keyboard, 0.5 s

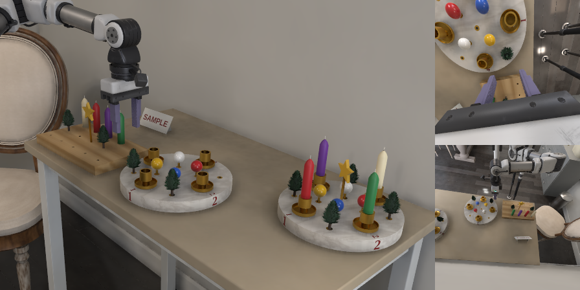R -205 427 1183, 1 100 0, -66 1 -75, 50. Base. Camera 575, 2 37 93, 100 -5 0

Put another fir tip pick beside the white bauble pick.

> a73 r17 w88 q12
